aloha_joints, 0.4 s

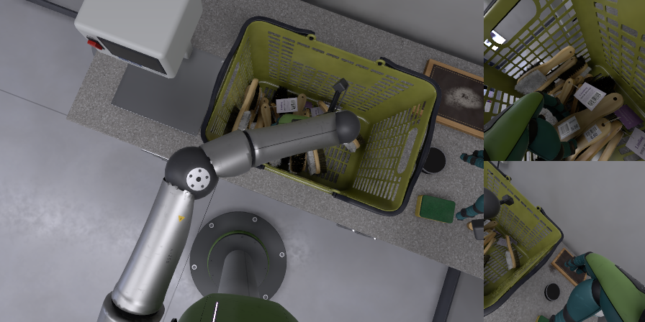R joints 78 79 -39 118 82 -97 37, 440 -386 326, -1 0 -100, 100 -6 -1, 96, tips 15 -12 123, 21 106 124, 4 106 125, -13 107 122, -28 104 102. L joints 100 -11 -114 60 98 -98 151, 554 -69 82, -2 -14 -99, -11 -98 14, 36, tips 15 -21 124, 24 -71 126, 7 -73 125, -10 -40 66, -21 -39 59. Camera 359 52 945, 11 0 -99, 14 -99 1
[1.744, -0.197, -1.997, 1.053, 1.715, -1.715, 2.631, 0.38, 0.015, -0.021, 0.124, 0.024, -0.071, 0.126, 0.007, -0.073, 0.125, -0.010, -0.040, 0.066, -0.021, -0.039, 0.059, 1.356, 1.381, -0.684, 2.061, 1.437, -1.697, 0.652, 1.00, 0.015, -0.012, 0.123, 0.021, 0.106, 0.124, 0.004, 0.106, 0.125, -0.013, 0.107, 0.122, -0.028, 0.104, 0.102]

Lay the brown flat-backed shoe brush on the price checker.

[1.735, -0.178, -1.926, 1.059, 1.665, -1.771, 2.630, 0.19, 0.017, -0.042, 0.120, 0.023, -0.059, 0.123, 0.006, -0.063, 0.123, -0.010, -0.040, 0.061, -0.020, -0.040, 0.054, 1.356, 1.381, -0.684, 2.061, 1.437, -1.697, 0.652, 1.00, 0.015, -0.012, 0.123, 0.021, 0.106, 0.124, 0.004, 0.106, 0.125, -0.013, 0.107, 0.122, -0.028, 0.104, 0.102]
